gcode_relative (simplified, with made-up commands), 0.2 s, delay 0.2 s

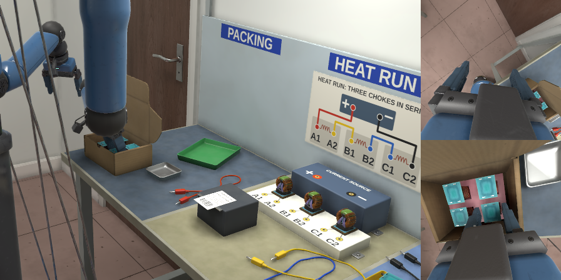R 408 10 58, 32 -12 -94, -35 -94 0, 48. L 506 301 174, 32 12 -94, 34 -94 0, 94. Base. Camera -819 -928 719, 83 42 -37, 47 -88 5

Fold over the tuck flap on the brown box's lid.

T1 G91 G1 X-0.5 Y-0.3 Z21.1
